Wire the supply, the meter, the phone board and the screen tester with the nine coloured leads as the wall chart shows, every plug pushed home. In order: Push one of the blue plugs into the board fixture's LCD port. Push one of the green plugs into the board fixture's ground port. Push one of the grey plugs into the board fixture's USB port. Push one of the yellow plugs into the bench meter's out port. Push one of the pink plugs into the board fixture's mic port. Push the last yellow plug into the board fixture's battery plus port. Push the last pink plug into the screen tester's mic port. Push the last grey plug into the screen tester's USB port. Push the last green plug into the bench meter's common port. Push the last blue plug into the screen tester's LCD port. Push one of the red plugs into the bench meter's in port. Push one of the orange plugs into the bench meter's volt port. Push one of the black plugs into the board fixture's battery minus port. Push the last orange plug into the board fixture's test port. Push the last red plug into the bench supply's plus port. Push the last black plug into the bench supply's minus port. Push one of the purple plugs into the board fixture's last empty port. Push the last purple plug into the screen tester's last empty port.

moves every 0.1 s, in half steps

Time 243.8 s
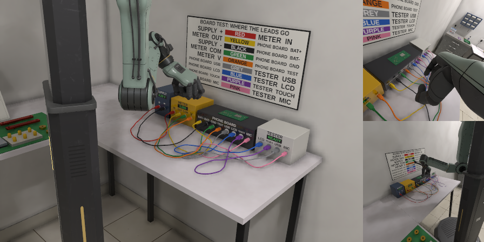C522 R507612596514596524587499451018t522530629i523583630m507553590r487548580e469581512

R401514533509482496500
R418518528508484499500
R437518522507488501500
R456516515505492502500
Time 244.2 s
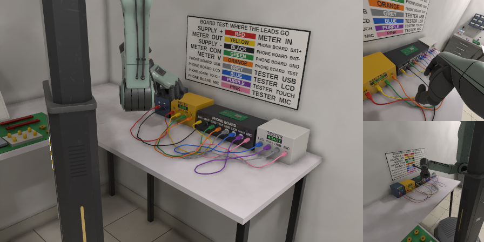C522 R491615602514594530592499460018t522530629i523583630m507553590r487548580e469581511

R475510509504494500500
R488506503
hold
hold
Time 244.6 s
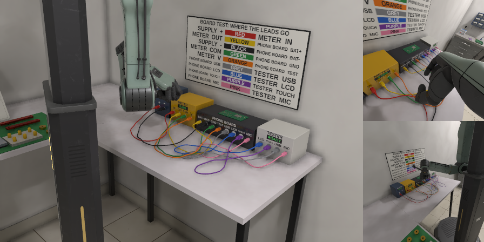C522 R488616603514594532592500461018t522530629i523583630m507553590r487548580e469581511

hold
hold
hold
hold
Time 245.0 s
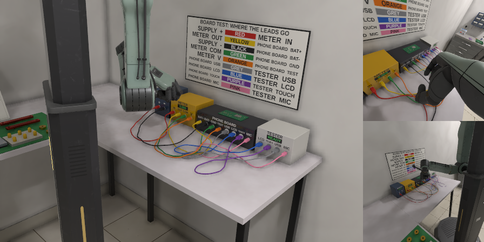C522 R488616603513594532592500462018t522530629i523583630m507553590r487548580e469581511

hold
hold
hold
hold
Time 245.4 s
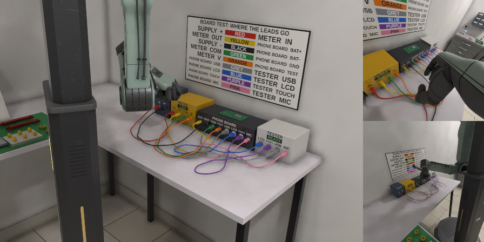C522 R488616603513594532592500462018t522530629i523583630m507553590r487548580e469581511

done
